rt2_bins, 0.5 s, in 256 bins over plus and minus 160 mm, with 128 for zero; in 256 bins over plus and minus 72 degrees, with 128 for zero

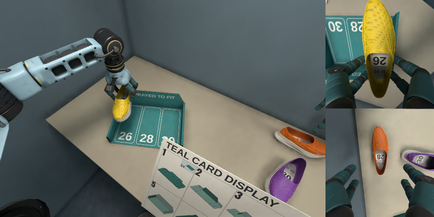R 519 -504 181, 0 0 -100, -90 43 0, 96, tips 18 -56 131, 19 56 131, -19 56 131, -19 -56 131. L 531 231 178, 0 0 -100, -3 100 0, 51, tips 19 33 130, 19 -35 131, -19 -29 131, -19 27 131. Base. Head 9 52. Camera 129 11 644, 60 9 -79, 15 -99 0

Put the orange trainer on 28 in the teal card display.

0 128 130 121 128 128 128 56 128 132 128 128 124 128 128 125 128 128 132 128 129 130 104 128 128 128 172 128 128 128 128 128 128 128 128 128 128 128 128 128 128 128 128 128
